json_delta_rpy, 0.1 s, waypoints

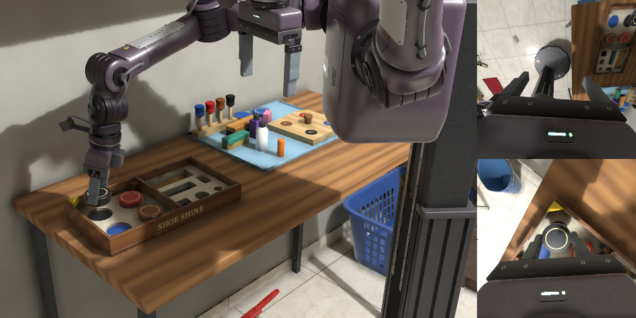R 622 -97 77, 20 -3 -98, -15 -99 0, 58. L 272 132 418, 0 0 -100, 52 -85 0, 110. Base. Camera 366 1067 734, -5 -89 -44, -100 5 1

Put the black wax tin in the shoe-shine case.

{"right": {"position": {"x": -0.6, "y": -1.4, "z": 1.1}, "grip": 0.44}, "left": {"position": {"x": 0.1, "y": 0.6, "z": -0.1}, "rotation": {"roll": 0.2, "pitch": 0.1, "yaw": -0.4}}, "base": {"forward": -0.4, "left": -0.3, "turn_left": 0.1}}
